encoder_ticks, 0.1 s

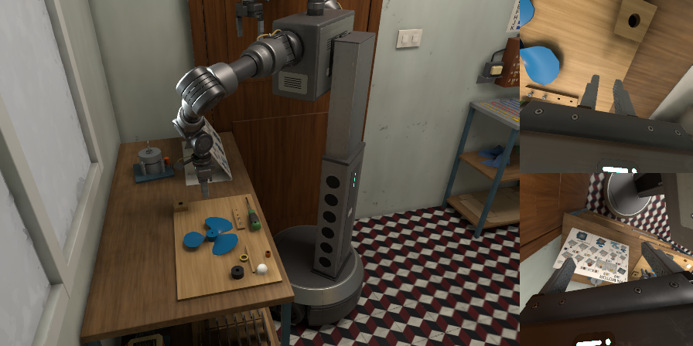R joints 145 -2 -92 109 -62 49 137, 311 45 534, -1 0 -100, -97 24 1, 110. L joints 64 91 -112 122 -47 -23 -20, 219 519 78, 0 0 -100, 74 -67 0, 25. Torso joints 850. Base. Camera -556 1379 842, 45 -73 -52, -85 -52 -2
3692,2023,1003,3287,1348,2611,3610,110,2779,3084,776,3437,1512,1790,1820,25,850,0,0,2048

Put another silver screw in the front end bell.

3692,2023,1002,3287,1348,2611,3610,110,2743,3131,752,3463,1573,1770,1663,25,850,0,0,2048
